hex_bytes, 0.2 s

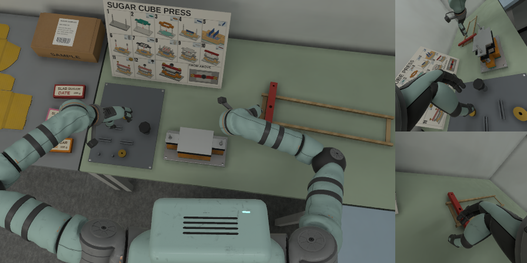R 165 1136 411, -16 96 22, 92 7 38, 34, tips 13 16 104, 20 63 105, 5 63 105. L -250 1090 367, 0 100 0, -84 0 -54, 36, tips 13 -15 104, 20 -64 105, 5 -64 105. Base. Camera 1234, 0 96 29, 100 0 0

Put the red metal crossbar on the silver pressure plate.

7FF9568847937519B08CF8008008008008008008008008008008008008008008008AD800800800800800800800800800800800800
